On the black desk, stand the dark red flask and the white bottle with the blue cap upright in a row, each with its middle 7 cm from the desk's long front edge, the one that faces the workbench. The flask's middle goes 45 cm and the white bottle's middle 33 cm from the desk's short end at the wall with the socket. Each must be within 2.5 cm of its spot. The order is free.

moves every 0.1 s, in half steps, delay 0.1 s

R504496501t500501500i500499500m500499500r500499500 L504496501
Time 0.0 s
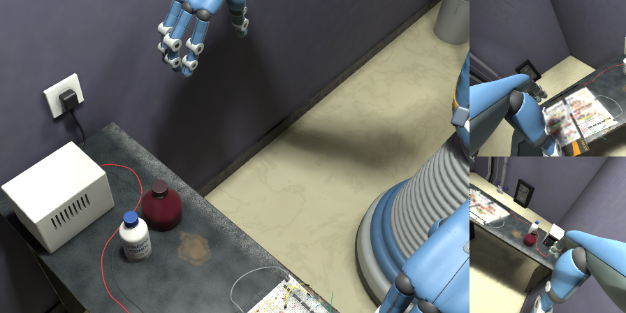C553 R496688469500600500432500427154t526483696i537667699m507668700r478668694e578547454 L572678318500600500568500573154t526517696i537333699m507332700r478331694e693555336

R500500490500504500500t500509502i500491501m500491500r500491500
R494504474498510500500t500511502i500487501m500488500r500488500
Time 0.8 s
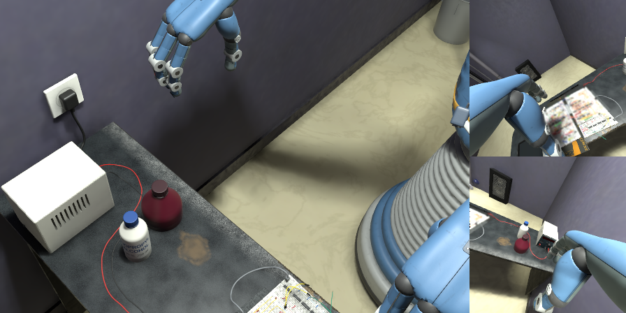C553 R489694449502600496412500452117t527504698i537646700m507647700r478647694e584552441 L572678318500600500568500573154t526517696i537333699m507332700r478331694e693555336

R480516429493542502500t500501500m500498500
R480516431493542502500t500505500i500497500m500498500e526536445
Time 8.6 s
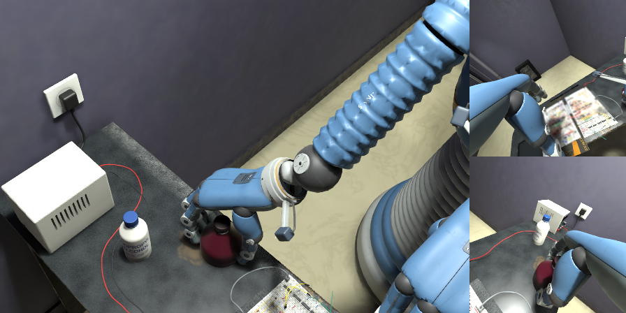C553 R502738374492598485412500547083t527517698i538625700m507628700r478621694e601588406 L572678318500600500568500573154t526517696i537333699m507332700r478331694e692555336

Rt500493500i500510500m500508500r500512500
Rt499493500i500513500m500511500r500518500
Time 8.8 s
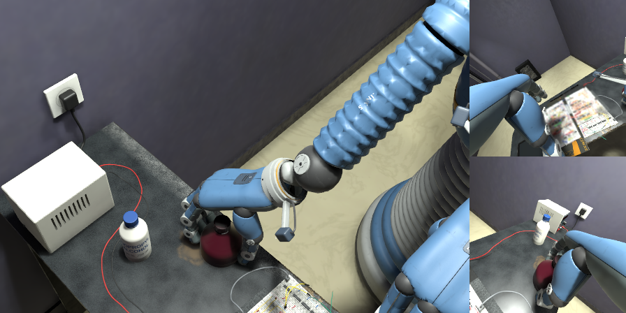C553 R502738374492598485412500547089t527515698i538629700m507631700r478625694e601589406 L572678318500600500568500573154t526517696i537333699m507332700r478331694e692555336

hold
R502490500
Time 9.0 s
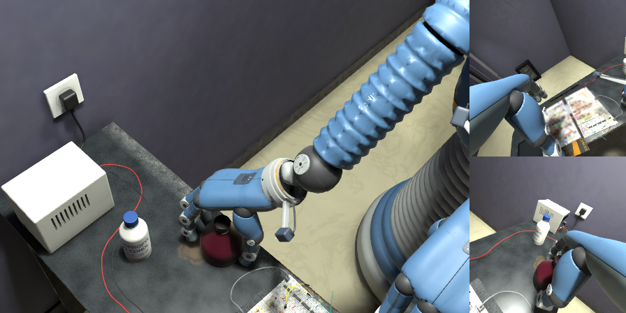C553 R502738374492598485412500547102t527510698i538638700m507638700r478638694e601589406 L572678318500600500568500573154t526517696i537333699m507332700r478331694e692555336

R502474500
R502452500i499500500
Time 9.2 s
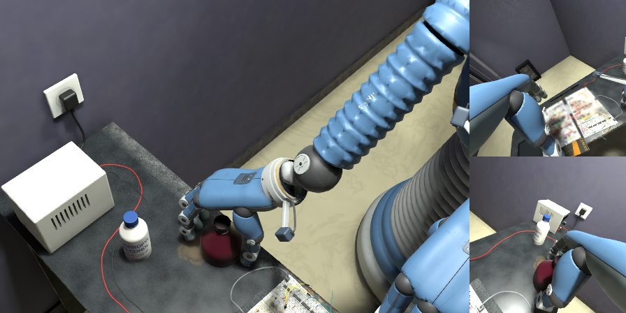C553 R502737374492598485412500547104t526510698i538639700m507639700r478640694e601588407 L572678318500600500568500573154t526517696i537333699m507332700r478331694e692555336

R504426501t500501500
R501404502
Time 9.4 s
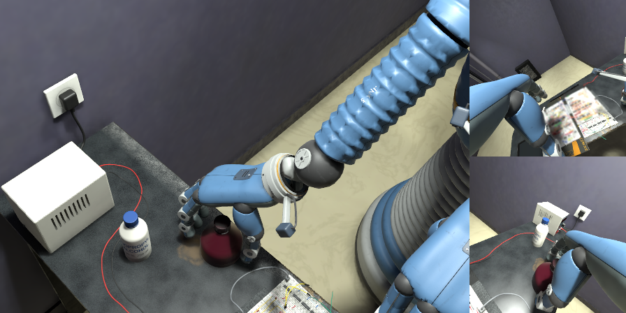C553 R502731374491598484412500547104t526510698i537639700m507639700r478640694e602583408 L572678318500600500568500573154t526517696i537333699m507332700r478331694e692555336

R496388501e481426543
R481382502t500505500i500494500m500494500r500494500e464428553
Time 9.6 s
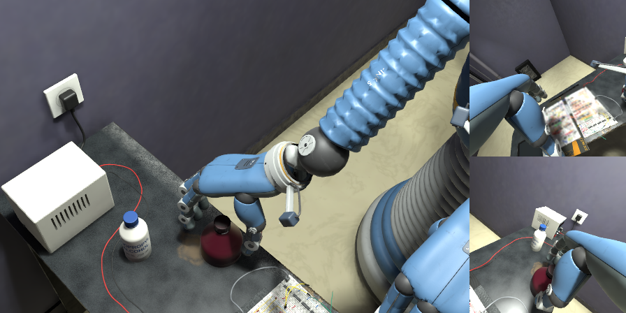C553 R502721374491598484412499547103t526510698i537639700m507640700r478640694e604575410 L572678318500600500568500573154t526517696i537333699m507332700r478331694e692555336

R454390503t500501500i500499500m501500500e444444561
R427410505t500504500i500498500m500499500e424470560
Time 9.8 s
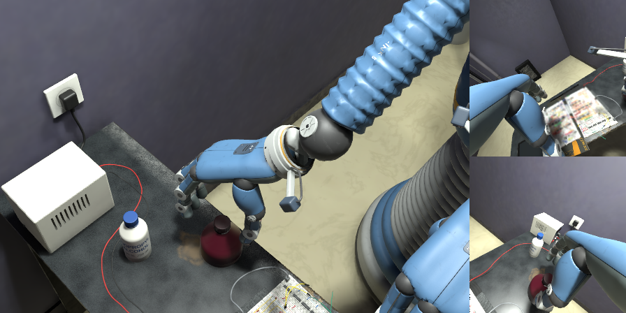C553 R499711374491598485412499547097t526513698i537636700m507636700r478635694e601568415 L572678318500600500568500573154t526517696i537333699m507332700r478331694e692555336

R402440507t500504500i500495500m500495500r500497500e404504557
R389464508i500495500m500495500r500495500e395532551
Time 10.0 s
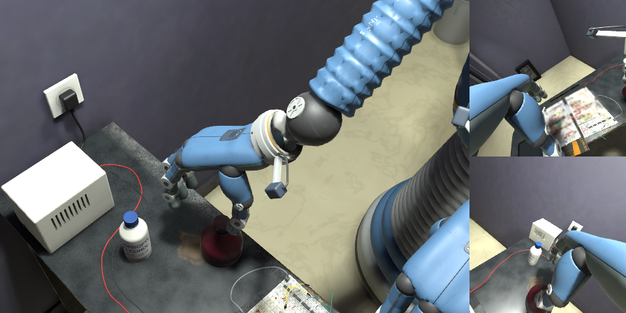C553 R490705375491599485412499547096t527514698i537635700m507637700r478634694e594566421 L572678318500600500568500573154t526517696i537333699m507332700r478331694e692555336

R387484509t500504500i500495500m500495500
R393492509t500504500i500496500m500495500
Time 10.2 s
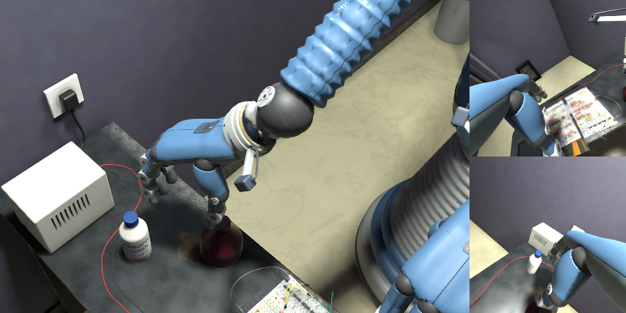C553 R480703375493599486412500547090t527516698i537632700m507633700r478630694e585569425 L572678318500600500568500573154t526517696i537333699m507332700r478331694e692555336

R407494508t500504500
R424494506t500499500i501500500m500499500
